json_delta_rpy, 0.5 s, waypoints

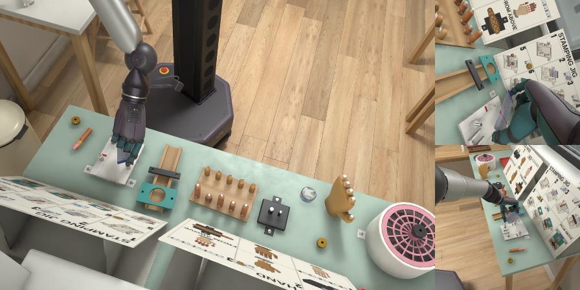R 558 344 90, 27 -23 -94, 65 76 0, 56, tips 16 -1 124, 14 95 125, 6 44 67, -10 42 59, -21 40 53. Base. Camera 848 812 942, -45 -30 -84, -64 76 7

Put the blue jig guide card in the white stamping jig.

{"arm": {"position": {"x": 28.9, "y": -20.4, "z": -11.7}, "rotation": {"roll": 3.5, "pitch": 4.1, "yaw": -22.6}, "grip": 0.44, "thumb": {"thumb_x": -0.5, "thumb_y": 6.9, "thumb_z": 1.3}, "index": {"index_x": -0.1, "index_y": -7.2, "index_z": 1.0}, "middle": {"middle_x": 0.0, "middle_y": 0.0, "middle_z": -0.1}, "ring": {"ring_x": -0.2, "ring_y": -0.5, "ring_z": 0.3}, "little": {"little_x": 0.6, "little_y": 0.0, "little_z": -0.3}}}
